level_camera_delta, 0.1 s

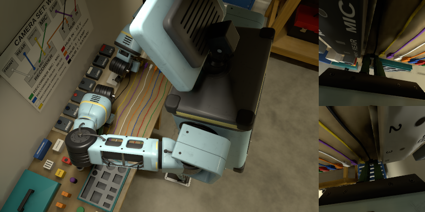R -98 1081 745, 25 73 64, -93 -1 36, 12. L -249 1082 343, -21 73 -65, 95 0 -32, 12. Base. Camera 1113, 2 91 42, 100 -3 0

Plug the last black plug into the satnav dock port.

R493467497490501505488 L503467512511500497488 B500500500
